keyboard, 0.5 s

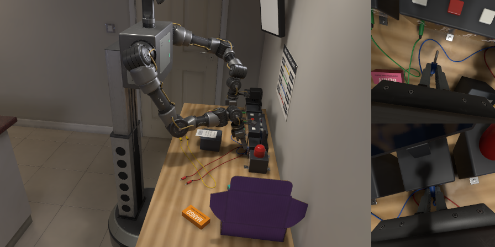R 343 908 1407, 38 93 -5, -14 0 -99, 12. L 304 860 1671, 5 100 -1, -14 0 -99, 13. Base. Camera 962, 1 48 88, 100 -2 0

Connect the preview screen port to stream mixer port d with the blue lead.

R> z18 L> x13
